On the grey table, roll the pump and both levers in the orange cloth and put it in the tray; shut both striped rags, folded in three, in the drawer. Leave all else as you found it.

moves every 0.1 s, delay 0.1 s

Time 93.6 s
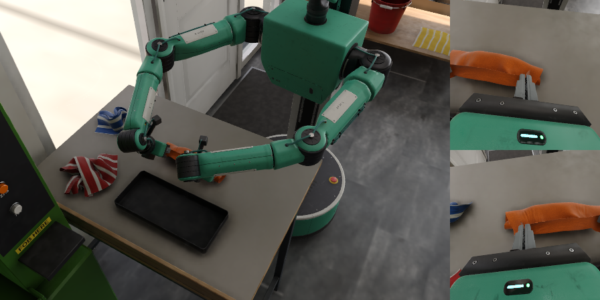C548 R448769490537577552587490452002e442708553 L486769470523577560587510452002e565722458

R498510496 L500510496
L501505498
hold
hold
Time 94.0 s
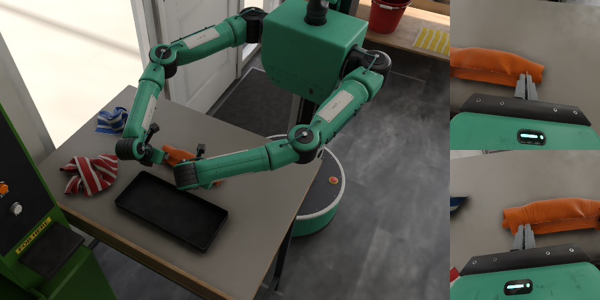C548 R447773487538576552587490452002e445711549 L485773467524576560587511452002e562724461

R501499500 L502499501
hold
hold
hold
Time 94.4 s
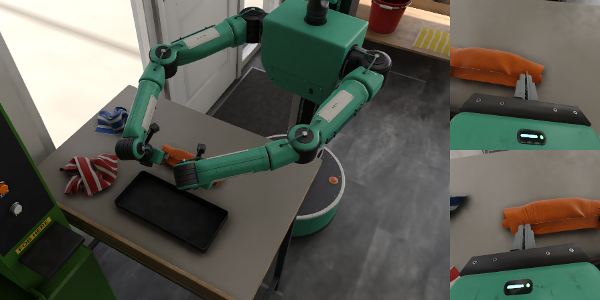C548 R447773487537576552587490452002e445711549 L485773467524576560587511452002e562724461

R502498500500500500506 L501499501500500500510
R503499500500500500523 L500499501500500500523
R503499500 L500499501
L501499501
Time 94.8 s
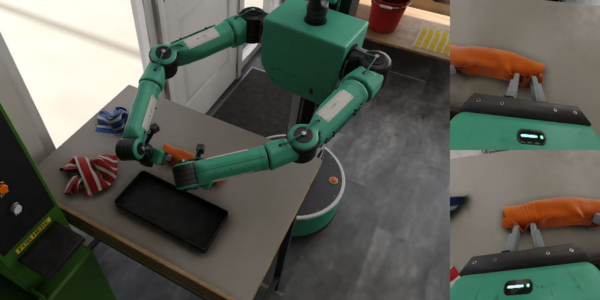C548 R447773487538576552587490452025e445711549 L485773467524576560587511452025e561724462

hold
hold
L502499501
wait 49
L502498501
hold
hold
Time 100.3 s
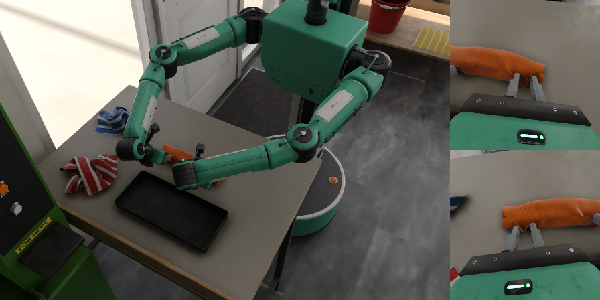C548 R447773487538576552587490452025e445711549 L485773467524576560587511452025e561724462

hold
R499494498498500501500 L502495497499500501500
R497489495497500502503 L502491493497499502503
R495485493496500503500 L501487490496499502500
R495484492495501503503 L501485488495499503500
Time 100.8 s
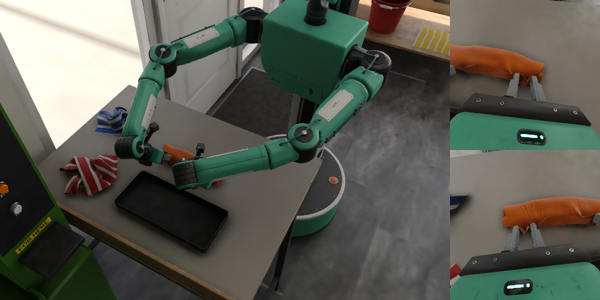C548 R446771485536579550587490452028e445709549 L485771465522578558587511452028e562721460

R495484493494501503500 L502484488494499503500
R496486495494501503503 L504484490494499504504
R499490497494502504500 L507485493493500504500
R502493499495503505505 L511487495493500503500
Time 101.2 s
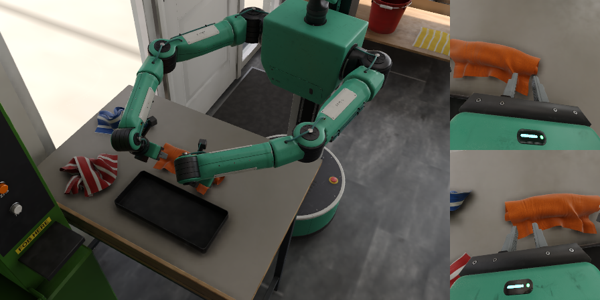C548 R444765483534583544587490452032e444706550 L485765461518583552587511452032e565717457

R505494501496505506500 L515488496493499503500
R506494502497508507505 L518487496493499504504
R508495501497512508500 L521487496492499504500
R509495501498514509506 L523487497492499503500
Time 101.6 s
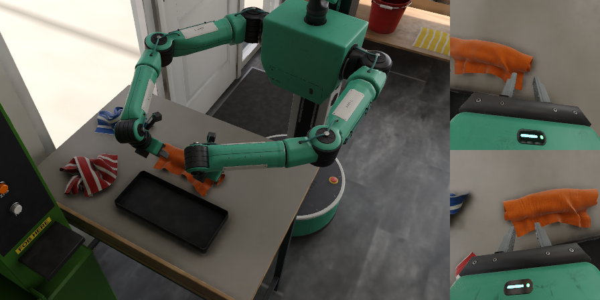C548 R445763482529589535583495444042e440702557 L491760459513590542587510452036e579712448

R509496502499515510500 L524488498492499503500
R509496502499516509505 L524489497492499503504
R510496501499517508500e498490507 L523490497493500502500
R510496501499517508505e498491507 L522490498493500502500
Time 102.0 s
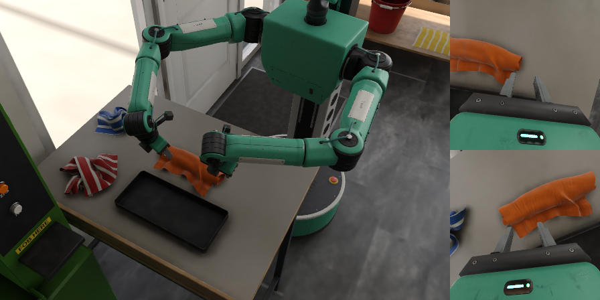C548 R449761483523593527568505426053e437697562 L501755457508595530587508452040e591708442

R510497502499516508500e498493507 L522491498493499502500
R509497502499516508505 L522492498494499502504
R509498502499517507500 L521493498494500501500
R509497501498517507505 L520492498494500501500
